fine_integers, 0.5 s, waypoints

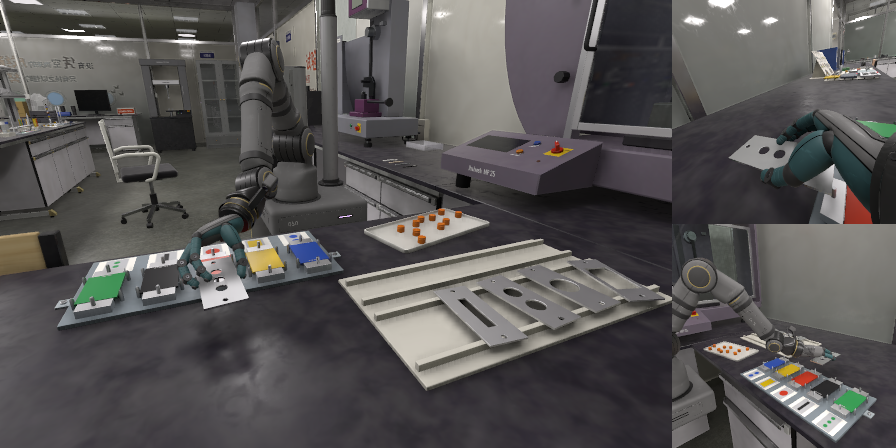R 569 -254 867, 82 6 -57, 16 -98 12, 44, tips 12 10 105, 17 58 104, 3 74 106. Base. Camera 1055 -261 1112, -87 34 -35, 37 93 -1
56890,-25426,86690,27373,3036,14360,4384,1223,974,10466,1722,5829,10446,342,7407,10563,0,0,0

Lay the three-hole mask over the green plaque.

46483,-40623,86728,27203,2217,14249,2915,1212,2078,10365,1725,5821,10448,382,6217,10364,-3,-16,-2
